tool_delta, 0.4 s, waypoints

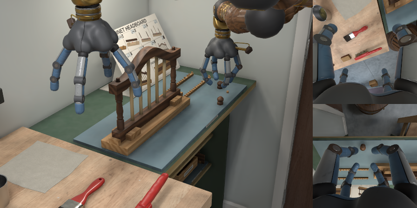R 247 653 1537, 0 100 0, -97 0 -23, 62, tips 0 -40 178, 41 0 179, 0 41 179, -40 0 179. L -161 427 963, 0 100 0, 20 0 98, 195, tips 0 110 179, 110 0 179, 0 -110 179, -110 0 179. Base. Camera 777, -1 44 90, 100 1 0

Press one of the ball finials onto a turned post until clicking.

R498492526500500500499t500500500i500500500m500500500r500500500 L500499500500500500500 B500500500
